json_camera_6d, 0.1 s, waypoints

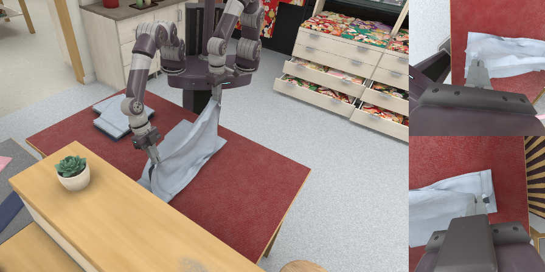R -187 90 1047, 29 86 42, -60 50 -62, 4. L 53 -171 1196, 2 79 61, -61 49 -62, 3. Base. Camera 907, 5 -76 -65
{"right": {"position": [-0.187, 0.090, 1.047], "rotation": [0.743, 0.073, -0.665, -0.604, 0.502, -0.619], "gripper": 0.004}, "left": {"position": [0.053, -0.171, 1.196], "rotation": [0.791, 0.365, -0.490, -0.611, 0.493, -0.619], "gripper": 0.003}, "base": [0.000, 0.000, 0.000]}

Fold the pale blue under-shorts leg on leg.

{"right": {"position": [-0.167, 0.100, 1.036], "rotation": [0.743, 0.071, -0.666, -0.603, 0.502, -0.620], "gripper": 0.006}, "left": {"position": [0.073, -0.160, 1.185], "rotation": [0.791, 0.367, -0.489, -0.611, 0.495, -0.617], "gripper": 0.005}, "base": [-0.016, -0.015, 0.000]}
